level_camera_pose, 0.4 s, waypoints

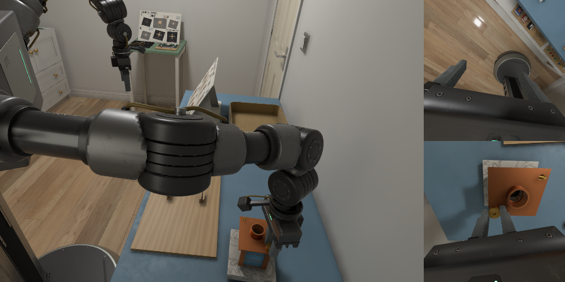R 181 544 369, 0 100 0, -12 0 99, 24. L -341 435 1052, 0 100 0, 40 0 -92, 110. Base. Camera 667, 4 56 83, 100 -7 0
R545636342500600500488500599024 L415609513500600500540500408110 B500500500

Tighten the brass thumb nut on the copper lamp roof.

R545636342500600500513500599016
